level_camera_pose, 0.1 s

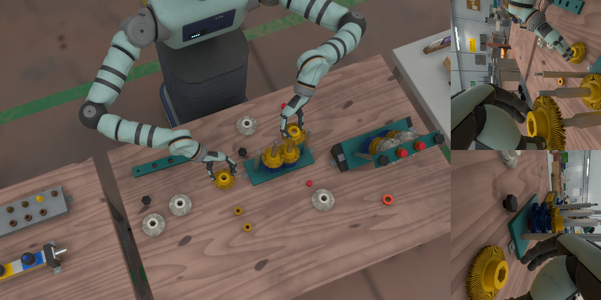R -29 1473 532, 23 81 -54, 95 -6 31, 51, tips 13 8 105, 18 71 106, 3 72 105. L 195 1283 606, 27 81 -53, 84 6 53, 31, tips 14 -22 105, 19 -64 106, 3 -67 105. Base. Camera 1525, -1 92 39, 100 1 0
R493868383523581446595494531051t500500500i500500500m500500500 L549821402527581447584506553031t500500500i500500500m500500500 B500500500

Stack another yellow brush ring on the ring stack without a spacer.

L549821402527581447584506553016t501486497i499511498
